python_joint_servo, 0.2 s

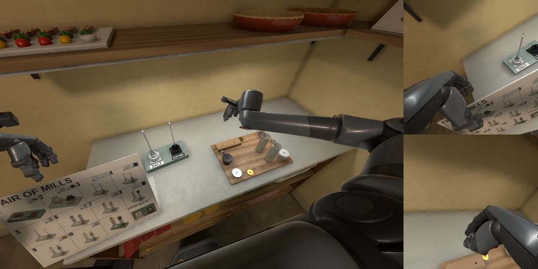R joints 39 84 -54 120 39 -56 102, 606 -290 235, 19 28 -94, 85 -53 1, 5, tips 17 36 124, 24 58 125, 6 57 125, -13 42 58. L joints 57 115 -55 114 -79 72 -145, 434 356 337, -34 -9 -94, -90 -26 35, 59, tips 17 -9 124, 27 -85 125, 6 -85 125, -16 -85 121. Torso joints 775. Base. Head -16 47. Camera 127 -22 679, 66 -19 -73, -28 -96 0
right.servo_j([0.681, 1.467, -0.940, 2.101, 0.689, -0.974, 1.779])
right.gripper.move(0.005)
right.move_thumb(0.017, 0.036, 0.124)
right.move_index(0.024, 0.058, 0.125)
right.move_middle(0.006, 0.057, 0.125)
right.move_ring(-0.013, 0.042, 0.058)
left.servo_j([0.988, 2.007, -0.954, 1.986, -1.373, 1.250, -2.539])
left.gripper.move(0.059)
left.move_thumb(0.017, -0.009, 0.124)
left.move_index(0.027, -0.085, 0.125)
left.move_middle(0.006, -0.085, 0.125)
left.move_ring(-0.016, -0.085, 0.121)
torso.move(0.775)
base.move(0.000, 0.000, 0.000)
head.move(-0.280, 0.820)

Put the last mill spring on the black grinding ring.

right.servo_j([0.738, 1.379, -0.945, 2.108, 0.711, -0.998, 1.695])
right.gripper.move(0.000)
right.move_thumb(0.018, 0.043, 0.122)
right.move_index(0.024, 0.053, 0.124)
right.move_middle(0.006, 0.053, 0.124)
right.move_ring(-0.013, 0.041, 0.059)
left.servo_j([0.988, 2.006, -0.954, 1.986, -1.373, 1.250, -2.539])
left.gripper.move(0.060)
